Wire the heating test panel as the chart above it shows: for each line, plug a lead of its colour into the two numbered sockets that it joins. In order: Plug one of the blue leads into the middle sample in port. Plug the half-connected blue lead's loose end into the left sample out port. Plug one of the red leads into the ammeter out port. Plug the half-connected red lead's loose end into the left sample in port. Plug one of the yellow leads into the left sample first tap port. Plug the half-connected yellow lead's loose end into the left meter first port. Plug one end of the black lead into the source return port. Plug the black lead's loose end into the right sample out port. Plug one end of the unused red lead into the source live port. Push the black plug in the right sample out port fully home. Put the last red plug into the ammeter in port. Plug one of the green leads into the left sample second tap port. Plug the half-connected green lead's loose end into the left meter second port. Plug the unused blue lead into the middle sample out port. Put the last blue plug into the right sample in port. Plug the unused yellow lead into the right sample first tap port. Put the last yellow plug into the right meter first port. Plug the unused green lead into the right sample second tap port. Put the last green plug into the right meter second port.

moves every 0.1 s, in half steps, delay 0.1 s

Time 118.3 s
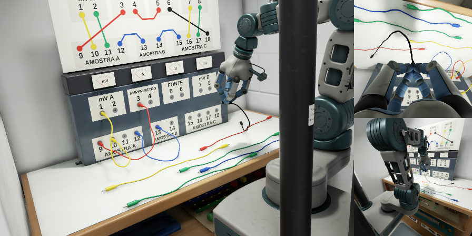C516 R542553504470590533405469500003t500487657i513500658m500509656r490500656e607491427

hold
R495500509
R488498517500502500500
R475498530500504498500
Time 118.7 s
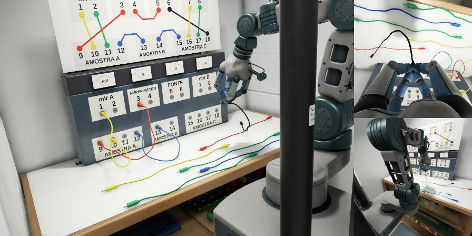C516 R541553505470590533405469500003t500487657i513500658m500509656r490500656e607491428

R466496541502506500500
R455496556502510500500
R448494567500512500500
R443494574500510500500t500514492i479500487m500484490r518500489
